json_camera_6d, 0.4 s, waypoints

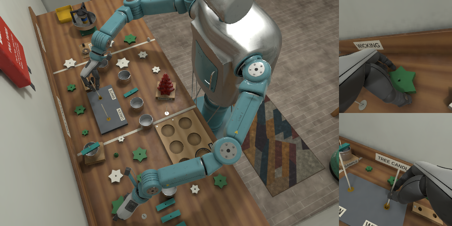R -348 -116 1117, 20 79 58, -90 37 -21, 0, tips 15 41 124, 16 56 126, 6 44 71. L -191 371 938, -36 30 88, 43 -79 45, 49, tips 15 -3 124, 16 -91 125, 6 -44 74. Base. Camera 1017, 0 -49 -87
{"right": {"position": [-0.348, -0.116, 1.117], "rotation": [0.379, 0.481, -0.790, -0.905, 0.373, -0.207], "gripper": 0.000, "thumb": [0.015, 0.041, 0.124], "index": [0.016, 0.056, 0.126], "middle": [0.006, 0.044, 0.071]}, "left": {"position": [-0.191, 0.371, 0.938], "rotation": [-0.828, -0.538, -0.157, 0.426, -0.787, 0.446], "gripper": 0.049, "thumb": [0.015, -0.003, 0.124], "index": [0.016, -0.091, 0.125], "middle": [0.006, -0.044, 0.074]}, "base": [0.000, 0.000, 0.000]}

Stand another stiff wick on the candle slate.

{"right": {"position": [-0.348, -0.115, 1.120], "rotation": [0.379, 0.481, -0.790, -0.905, 0.373, -0.207], "gripper": 0.000, "thumb": [0.015, 0.044, 0.123], "index": [0.017, 0.053, 0.125], "middle": [0.006, 0.044, 0.071]}, "left": {"position": [-0.191, 0.371, 0.938], "rotation": [-0.828, -0.538, -0.157, 0.426, -0.787, 0.446], "gripper": 0.049, "thumb": [0.015, -0.003, 0.124], "index": [0.016, -0.091, 0.125], "middle": [0.006, -0.044, 0.074]}, "base": [0.000, 0.000, 0.000]}
